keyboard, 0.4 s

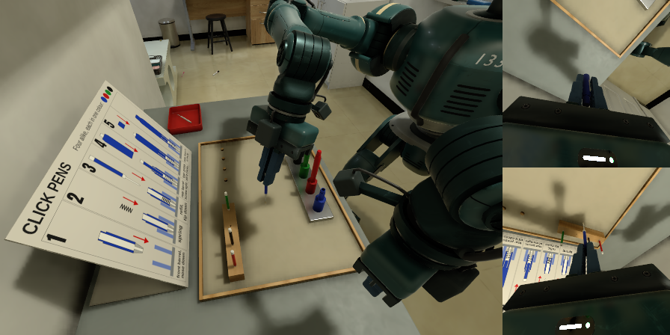R 17 324 291, -26 94 -24, 69 0 -72, 5. L 158 328 105, 0 100 0, 85 0 52, 13. Base. Camera 503, -2 72 70, 100 3 0

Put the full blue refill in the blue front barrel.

R> d86 r8 w23 x5 L> x5
